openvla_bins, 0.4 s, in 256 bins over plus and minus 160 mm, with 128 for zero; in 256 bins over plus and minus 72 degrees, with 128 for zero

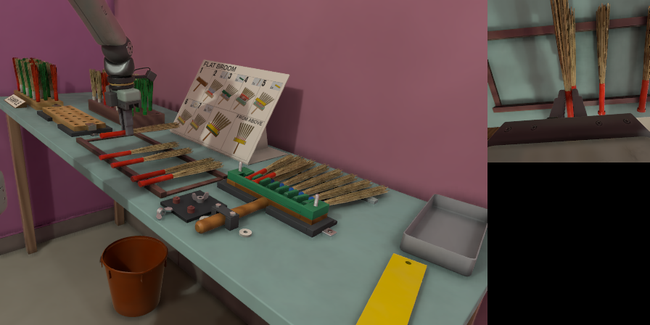R -331 -92 1018, -1 92 40, 70 29 -65, 12. Camera 373, 8 -94 -34

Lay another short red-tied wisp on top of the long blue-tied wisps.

199 134 100 128 126 128 1
